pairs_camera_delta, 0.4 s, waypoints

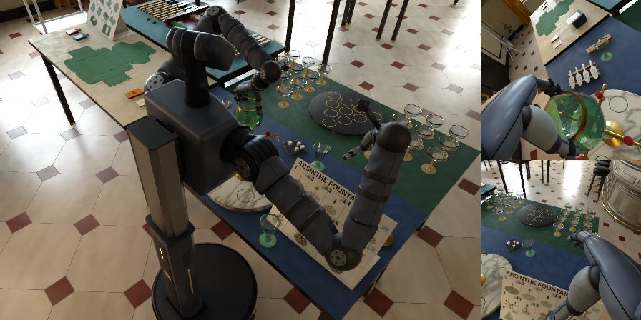R 345 -41 1012, -36 36 86, 73 -47 50, 96, tips 15 -33 110, 21 126 110, 4 127 111, -13 127 107, -30 122 87. L 33 -209 1340, -1 71 70, 71 50 -50, 87, tips 13 4 124, 24 -98 126, 6 -98 125, -10 -43 56, -22 -42 51. Base. Camera 1193, 2 -72 -70

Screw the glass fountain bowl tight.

R: position x=-1 y=+0 z=+0 thumb thumb_x=-1 thumb_y=+0 thumb_z=-1 index index_x=+0 index_y=+0 index_z=-1 middle middle_x=+0 middle_y=+0 middle_z=+0 ring ring_x=+0 ring_y=+0 ring_z=+0 little little_x=+0 little_y=+0 little_z=+0 | L: position x=+0 y=+0 z=+0 rotation rx=+0.3 ry=-12.8 rz=-12.5 grip=+9 thumb thumb_x=+0 thumb_y=+4 thumb_z=+0 index index_x=+0 index_y=-4 index_z=+0 middle middle_x=+0 middle_y=-5 middle_z=+0 ring ring_x=+0 ring_y=+1 ring_z=+2 little little_x=+0 little_y=+0 little_z=+2 | base forward=+0 left=+0 turn_left=+0.0
